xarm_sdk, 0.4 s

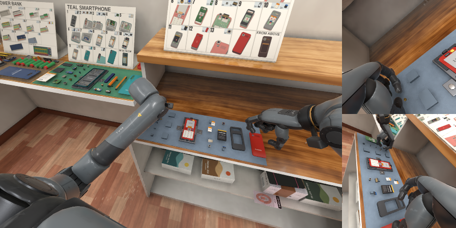R 504 -124 108, 0 0 -100, 59 81 0, 25, tips 17 18 107, 27 75 109, 6 44 75, -13 40 66. L 539 259 19, -6 -1 -100, -99 -15 6, 0, tips 17 -35 107, 25 -58 109, 6 -44 75, -13 -41 67. Base. Camera 125 32 506, 65 27 -71, 39 -92 0
right.set_servo_cartesian([504.4, -123.6, 108.0, 179.9, 0.1, 144.1])
right.set_gripper_position(225)
right.move_thumb(16.9, 17.5, 107.5)
right.move_index(26.6, 75.1, 108.9)
right.move_middle(5.6, 43.7, 74.9)
right.move_ring(-13.1, 40.2, 66.4)
left.set_servo_cartesian([538.6, 258.8, 19.2, 176.7, -0.1, -81.2])
left.set_gripper_position(0)
left.move_thumb(16.9, -34.8, 107.2)
left.move_index(25.0, -58.2, 108.7)
left.move_middle(5.6, -43.7, 75.0)
left.move_ring(-13.1, -40.6, 66.7)
base.move(0.0, 0.0, 0.0)

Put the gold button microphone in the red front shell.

right.set_servo_cartesian([504.4, -123.9, 108.0, 179.9, 0.1, 144.1])
right.set_gripper_position(227)
right.move_thumb(17.0, 17.6, 108.3)
right.move_index(26.1, 75.2, 108.9)
right.move_middle(5.6, 43.8, 74.5)
right.move_ring(-13.1, 40.2, 66.5)
left.set_servo_cartesian([538.7, 258.9, 14.0, 176.9, 0.1, -81.1])
left.move_thumb(17.0, -34.6, 107.3)
left.move_index(24.3, -58.0, 108.7)
left.move_middle(5.6, -43.7, 74.3)
left.move_ring(-13.2, -40.6, 66.0)
